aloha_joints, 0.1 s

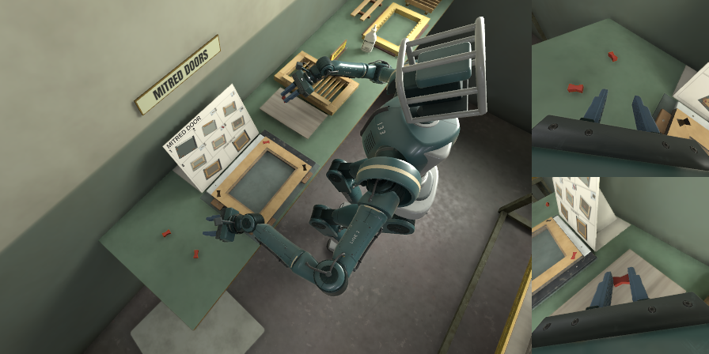R joints 26 45 -27 116 -122 58 -3, 513 -161 97, 59 54 -60, 68 -73 0, 27. L joints 49 79 -68 99 -152 37 68, 551 493 64, 78 21 -59, 26 -96 0, 44. Torso joints 278. Base. Camera 240 709 1131, 17 -41 -90, -92 -40 1
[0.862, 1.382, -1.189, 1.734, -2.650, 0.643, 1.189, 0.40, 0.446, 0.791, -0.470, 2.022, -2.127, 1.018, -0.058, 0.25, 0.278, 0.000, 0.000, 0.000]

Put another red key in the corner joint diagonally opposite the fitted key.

[0.818, 1.417, -1.177, 1.643, -2.663, 0.580, 1.234, 0.40, 0.446, 0.790, -0.470, 2.022, -2.128, 1.019, -0.057, 0.00, 0.278, 0.000, 0.000, 0.000]
